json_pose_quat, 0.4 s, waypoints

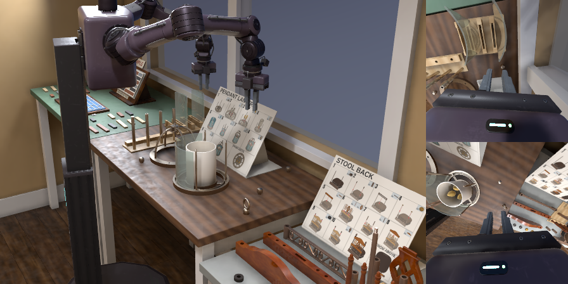R 500 -332 368, 0 0 -100, 68 -74 0, 18. L 541 407 227, 0 0 -100, 100 3 0, 22. Base. Camera -182 -2046 990, 28 88 -38, 95 -30 0
{"right": {"position": [0.500, -0.332, 0.368], "rotation": [0.001, 0.931, 0.364, 0.001], "gripper": 0.018}, "left": {"position": [0.541, 0.407, 0.227], "rotation": [0.003, -0.698, -0.716, 0.001], "gripper": 0.022}, "base": [0.000, 0.000, 0.000]}

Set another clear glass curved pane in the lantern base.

{"right": {"position": [0.500, -0.331, 0.368]}, "left": {"position": [0.552, 0.484, 0.214], "rotation": [0.001, -0.627, -0.779, -0.001]}}
